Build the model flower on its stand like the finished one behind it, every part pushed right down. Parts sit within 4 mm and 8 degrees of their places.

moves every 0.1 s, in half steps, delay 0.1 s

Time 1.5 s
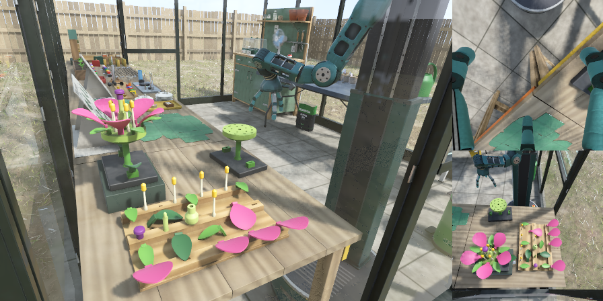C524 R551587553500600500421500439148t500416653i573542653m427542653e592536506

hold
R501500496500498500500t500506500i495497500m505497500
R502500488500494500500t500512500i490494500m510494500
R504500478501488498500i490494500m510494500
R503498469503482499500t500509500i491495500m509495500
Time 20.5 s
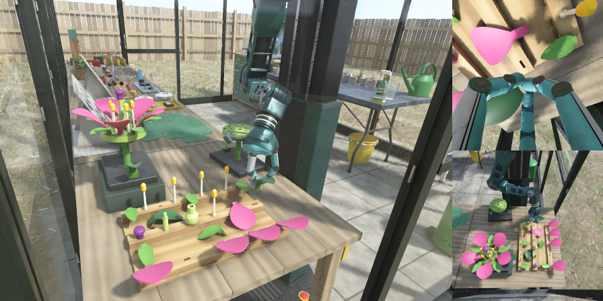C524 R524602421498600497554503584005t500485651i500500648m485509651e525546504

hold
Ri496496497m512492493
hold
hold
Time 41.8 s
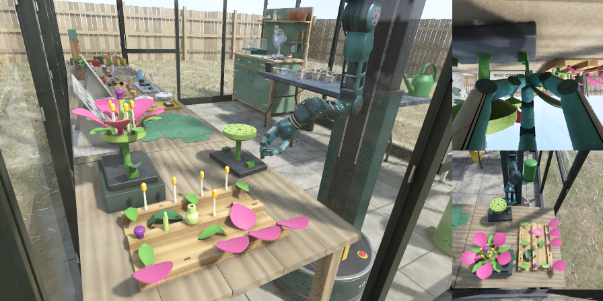C524 R539607486430558458518458411003t500491651i510506652m493504651e633571537

R498500499497500501500t501510494i484487487m507498496
R489502496492500505500t501510495i484487488m507498497
R479504494486502510500t501510495i484487488m507498497
R475502493481502512500t501510494i483487487m507498497
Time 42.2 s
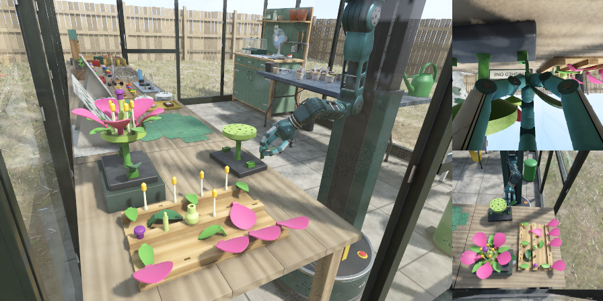C524 R538607486429556457519456412003t500491651i510506652m493504650e634571537

R471502492481500510500t501510494i483486487m507498497
R465500490489500507500t501510494i483486487m507498497
R462498488t501510494i483486487m507498497
R471502492t501510494i483486487m507498497
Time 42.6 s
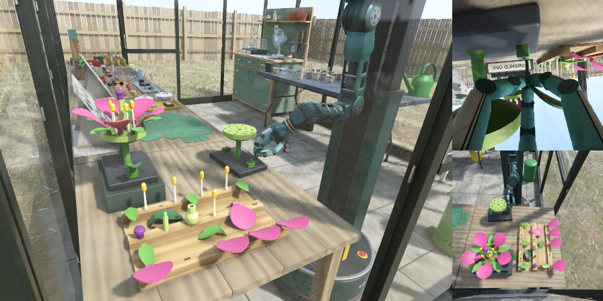C524 R533607485426546451522448417003t500491651i510506652m493504651e633572535

R483506494500500500500t501510494i483486487m506498497
R494504498t501510495i483486487m506499498
Rt501510495i483486487m506499498
Rt501510495i483486487m506499498
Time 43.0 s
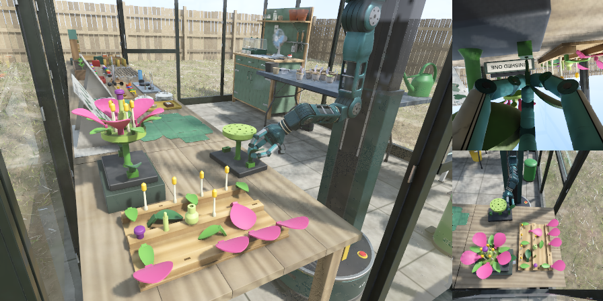C524 R527608483425545451522448418003t500491651i510506652m493504651e630572532

Rt501510494i483486486m506499497
R498502499t501510494i483486486m506499497
R498506499t501510494i483485486m506499497
R500508500499500497500t501510494i483485486m506499498
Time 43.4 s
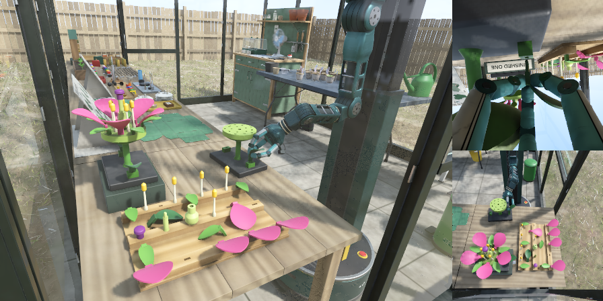C524 R527608483425545451522448418003t500491651i509505652m492504651e630572532

R507506505t501510494i483485486m505499498
R506504506504500495500t501510494i483485486m505499498
R500502500511500487500t501510494i483485486m505499498
R493500495514500478500t502510494i483485486m505499498
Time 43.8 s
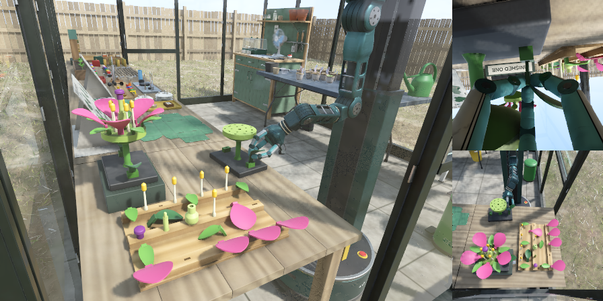C524 R528609483427548452520448417003t500491651i509505652m492504651e630572532

R492502493516500474500t502510494i483485486m505499498
R491502495514500478500t501510495i483485486m505499499
R495506496t502512493i481484484m508498497
R498508499501500498500t502513493i479483483m510497496
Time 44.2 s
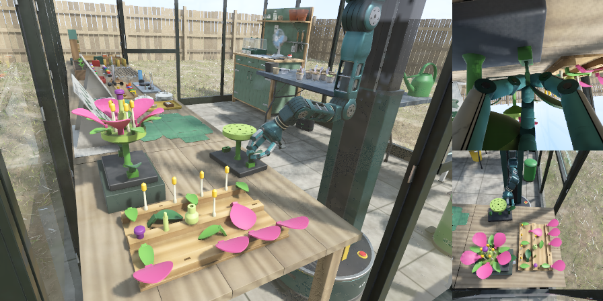C524 R527609482435563457513454412003t500491651i509505652m492505651e622573527

Rt502515492i478482481m512496494
Rt502515492i478482482m512496494
Rt502515491i479483482m512496494
Rt502514492i480483483m512496494
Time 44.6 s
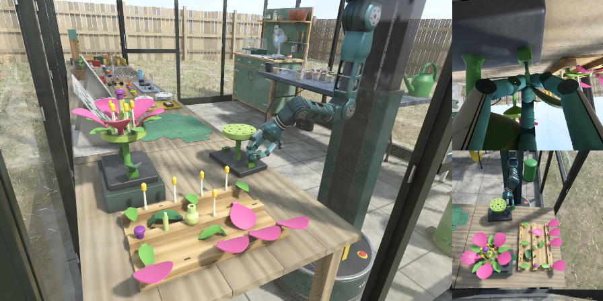C524 R526610482435563458513454412002t500491651i509505652m492504651e621573527

R500508500t502514492i480483483m512496494
R500510500t502514492i479482483m511496495
R500510500t502514491i479482482m511496494
R501510498t502514492i479482483m511496495
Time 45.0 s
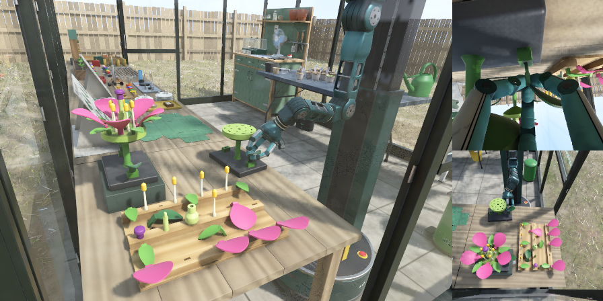C524 R526610482435563458513454412002t500491651i509505652m492504651e621573527

Rt502514492i480483483m511496495
R503510499t502514492i480483483m511497495
Rt502514492i480483483m511497495
R503508499t502514492i480482483m511497495
R503502499501500496500t502514492i480482483m511497495
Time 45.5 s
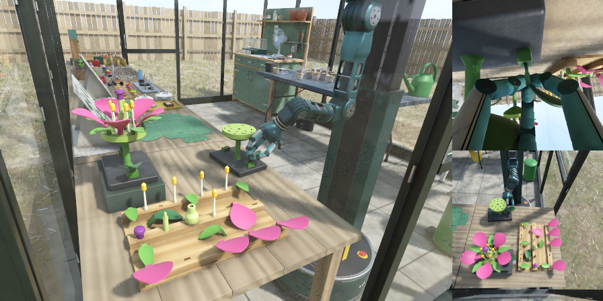C524 R526610482435563458513454412002t500491651i509505651m492504651e621573527

R504498501501500498500t502514492i480482483m511497495
R508498503492500510500t502514492i479482482m511497495
R511498506486500521500t502515491i479482482m511497495
R514498507482500525500t502514491i479482482m510497495
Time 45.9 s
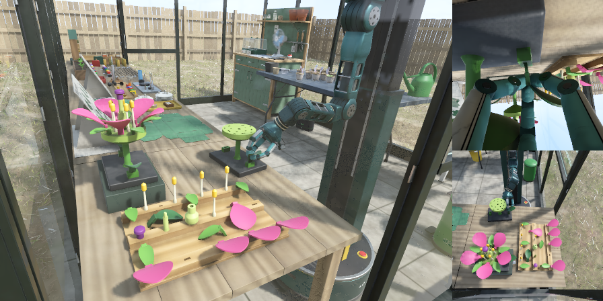C524 R527610483432559456515453413002t500491651i509505652m493504651e623573528

R511498504483500524500t502515491i480482482m510497495
R501496498488500515500t502515491i480482482m510498495
R496494494t502515491i480482482m510498495
R496488494499500504500t502515491i480482482m510498496
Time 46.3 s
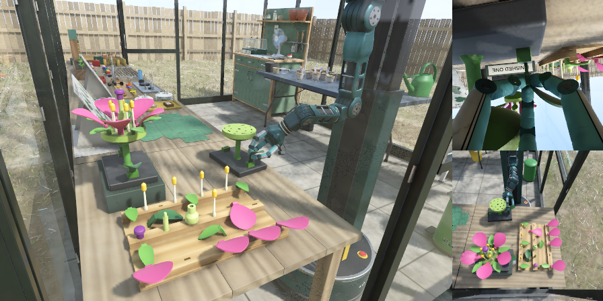C524 R528609483426546452521447418002t500491651i509505652m493504651e630572532

R499486497t502515491i480482482m509498496
R502494501t502514492i481482484m508499497
Rt501510494i485486488m505500498
Rt501510494i485486488m505500498
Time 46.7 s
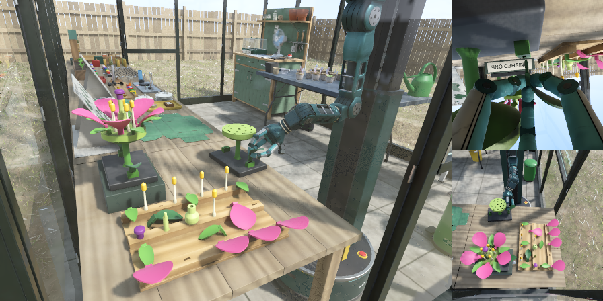C524 R527607483425545451522447418002t500491651i509505652m493504651e630572532

Rt501510495i485485488m505500498
R500502500t501510495i483484486m505500498
R497506501496498501500t501510495i483484486m505500498
R497508503t501510494i483484486m505500498
R499508504496498499500t501510494i483484486m505500498
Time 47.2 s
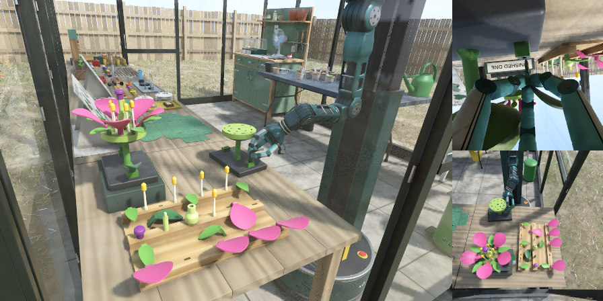C524 R527608483425544451522447418003t500490651i509505652m492504651e630572532

R501504503t501510494i483484486m505500498
R507504505500500500500t501510494i483484486m505500498
R507504505503500497500t501510494i483485486m505500498
R500502500512500485500t501511494i482484485m506500498
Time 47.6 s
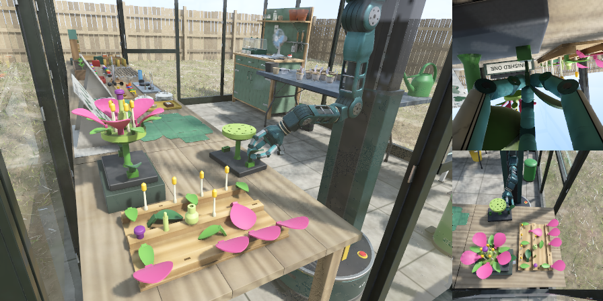C524 R527609484426544449523445419003t500490651i509505652m492504651e631572532

R493502495517500476500t502513493i480483484m509498497
R492502493518500475500t502514492i479482482m511497495
R491506495514500478500t502515491i479482481m512497494
R495512496t502515492i480482483m512497495
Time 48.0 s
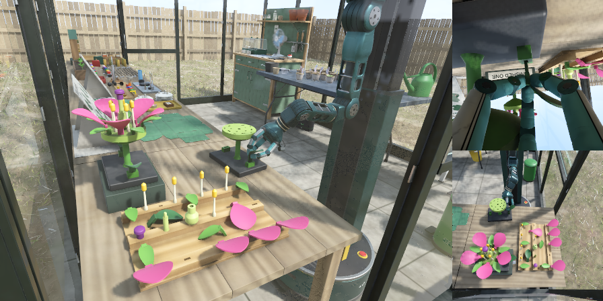C524 R527609483432557454516451415002t500491651i509505652m492504651e625573529

R498514499501500496500t502515491i480482483m511497495
Rt502514492i480482483m511497495
Rt502514492i480482483m511497495
Rt502514492i480482483m511497495
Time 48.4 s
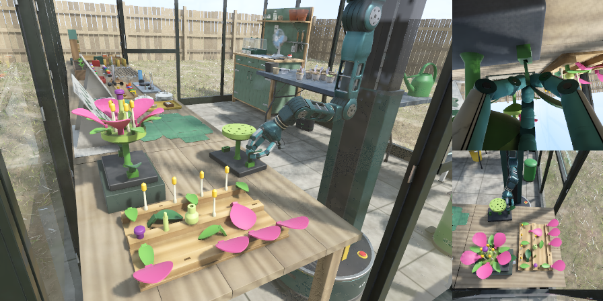C524 R526609483434560455515452413002t500491651i509505651m492504651e622573527

Rt502514492i480482483m511497495
Rt502514492i480482483m511498495
R502510501502500494500t502514492i480482483m511498495
R503508503501500496500t502514492i480482483m511498495
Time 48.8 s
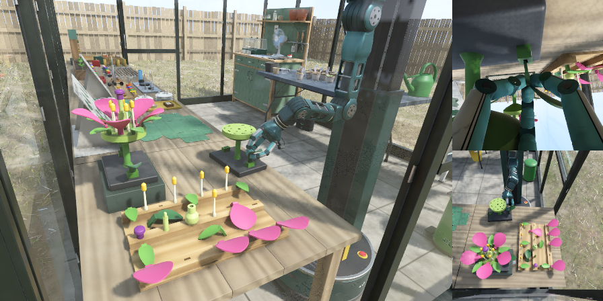C524 R526609483434560456515452413002t500491651i509505651m492504651e622573527

R505508504494500506500t502514492i480482483m511498496
R508508507488500517500t502514492i480482483m510498496
R512508509483500524500t502514492i480482483m510498496
R508506507484500522500t502515492i480482483m510498496
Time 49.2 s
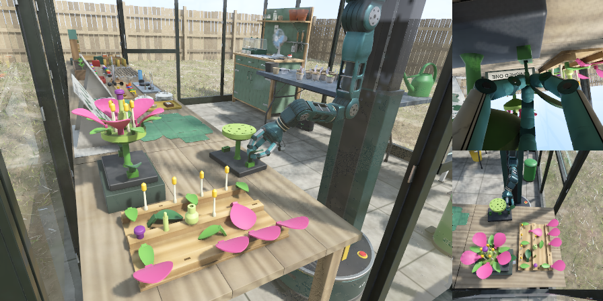C524 R527609483431555453517450415002t500491651i509505651m493504651e626573530

R500502500489500513500t502515491i480482483m510498496
R493498495t502515491i480482483m510498496
R493496495t502511494i484484487m506500498
R497492497502500501500t501510495i486486489m505501498
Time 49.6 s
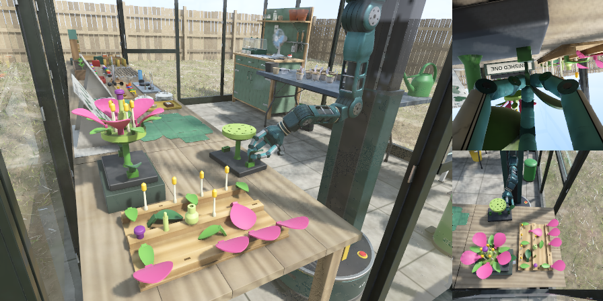C524 R527609483426544449523445419002t500491651i509505651m493504651e631572532

R501490496504502501500t501510495i486486489m505501498
R503492497504502499500t501510494i483484486m505501498
Rt501510494i483484486m505500498
R501498498t501510494i483484486m505500498
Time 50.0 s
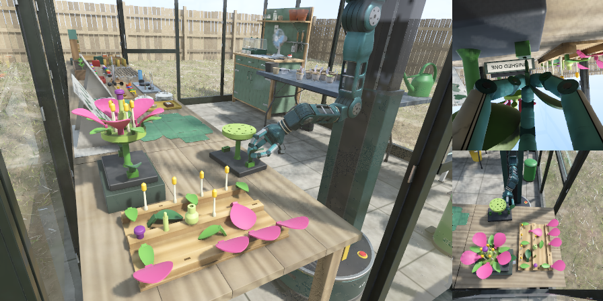C524 R527608483425545451522447418003t500491651i509505652m492504651e630572532

Rt501510494i483484486m505500498
R500500500t501510494i483484486m505500498
R499502502499500502500t501510494i483484486m505500498
R496506505497500503500t501510494i483484486m505500498
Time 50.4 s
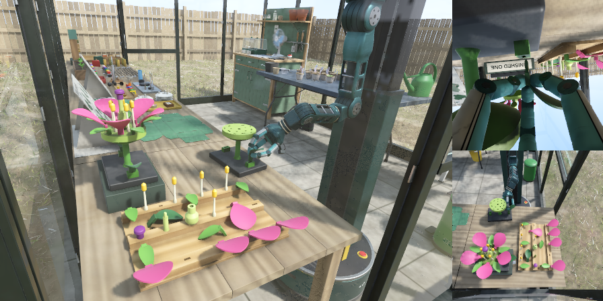C524 R527607483425545451522447418003t500490651i509505652m492504651e630572532

R496508505496498505500t501510494i483484486m505500498
R497508503497498503500t501510494i483484486m505500498
R501506503t501510494i483484486m505501498
R507504505t501510494i483484486m505501498
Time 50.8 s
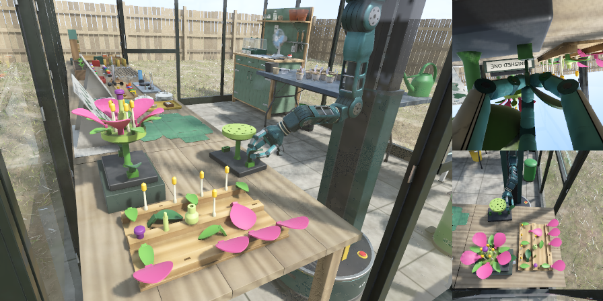C524 R526609483425542449524446419003t500490651i509505652m492504651e631572532

R507504505504500495500t501510494i483484486m505500498
R500502500510500484500t501510495i483484487m505500499
R493500495517500476500t501510495i484484487m505500499
R491502495518500475500t501512494i482483485m508499498
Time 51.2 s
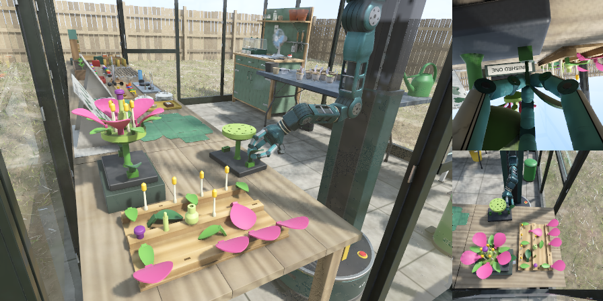C524 R527609484428549451520448417003t500490651i509505652m492505651e630572532

R491504495514500479500t501511494i482484485m507500498
R494508498t502513493i481483484m509499496
R498510499t502514492i480482483m511497494
Rt502515491i480482483m512497493
